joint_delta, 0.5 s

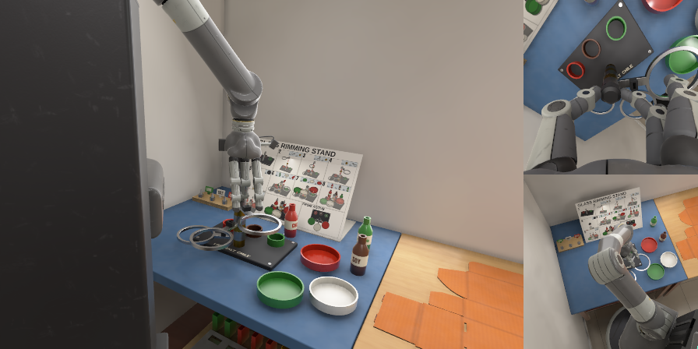R joints 3 37 -50 123 33 47 84, 369 -312 183, 0 0 -100, -100 1 0, 28, tips 0 -27 175, 30 97 176, 0 25 178, -30 97 176. Torso joints 883. Base. Camera -484 -129 499, 92 -26 -29, -26 -96 5

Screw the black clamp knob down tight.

R510493514500489492458485t500514495i500500500m500477491r500500500
